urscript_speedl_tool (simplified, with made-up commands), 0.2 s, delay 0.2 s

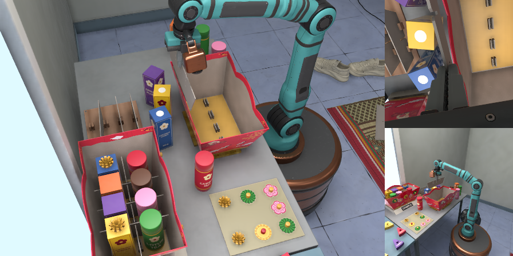R -34 883 1023, -7 100 -2, 96 7 27, 2. Base. Camera 1188, 0 77 64, 100 -1 0

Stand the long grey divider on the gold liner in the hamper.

speedl(in_tool([-0.067, 0.174, 0.144, -0.09, -0.01, 0.00]), a=5)
rq_move(255)
set_base([0.000, 0.000, 0.00])
